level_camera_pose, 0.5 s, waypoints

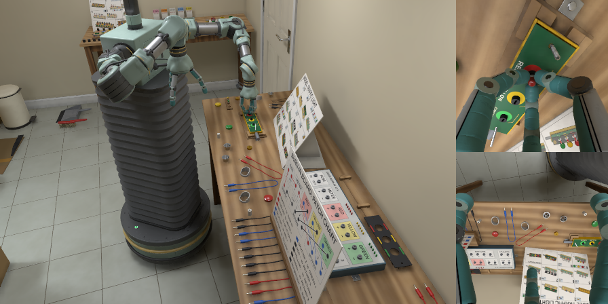R -194 614 1246, 0 100 0, 36 0 93, 142, tips 0 -82 147, 71 41 147, -71 41 147. L 74 964 1706, 0 100 0, 38 0 93, 8, tips 0 12 146, 11 -6 147, -10 -6 147. Base. Camera 1016, -2 58 81, 100 4 0
R452654562500600500536500593142t500500500i500500500m500500500 L518741676500600500538500593008t500500500i500500500m500500500 B500500500

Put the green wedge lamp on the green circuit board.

R452654561 L519741676499600499538501593028t500509500i508495500m491496500
